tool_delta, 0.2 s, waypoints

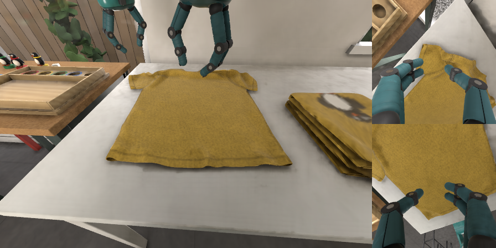R 19 84 284, -7 99 9, 83 11 -55, 42, tips 0 -30 146, 12 29 147, -12 29 146. L -178 86 479, -2 97 23, 78 -13 61, 42, tips 0 30 145, 12 -29 146, -12 -29 147. Base. Head 3 42. Camera 213, 0 67 74, 100 0 0

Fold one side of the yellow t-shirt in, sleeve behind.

R464492510499497488499t500500500i500500500m500499500 L504496509502499508499t500500500i500501500m500501500 B501500500
